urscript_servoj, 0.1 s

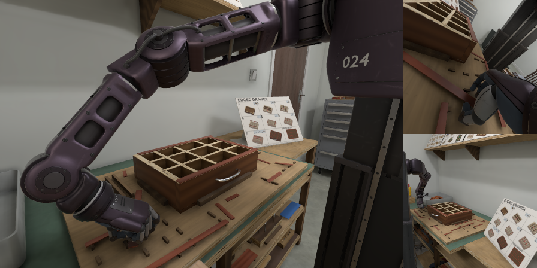R joints 78 16 -138 49 131 -81 -149, 445 -196 28, -2 -18 -98, -99 12 0, 17, tips 14 19 90, 14 60 91, 5 36 62, -8 33 54, -18 33 47. Torso joints 731. Base. Camera 449 142 322, -39 -89 -25, -92 40 0
servoj([1.3583, 0.2758, -2.4039, 0.8633, 2.2937, -1.4170, -2.6021])
rq_move(201)
set_thumb([0.014, 0.019, 0.090])
set_index([0.014, 0.060, 0.091])
set_middle([0.005, 0.036, 0.062])
set_ring([-0.008, 0.033, 0.054])
set_little([-0.018, 0.033, 0.047])
set_torso([0.731])
set_base([0.000, 0.000, 0.0000])

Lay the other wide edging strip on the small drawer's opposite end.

servoj([1.3766, 0.2878, -2.4030, 0.8954, 2.2901, -1.4145, -2.5895])
set_thumb([0.014, 0.018, 0.090])
set_ring([-0.008, 0.033, 0.055])
set_base([0.000, 0.000, 0.0002])
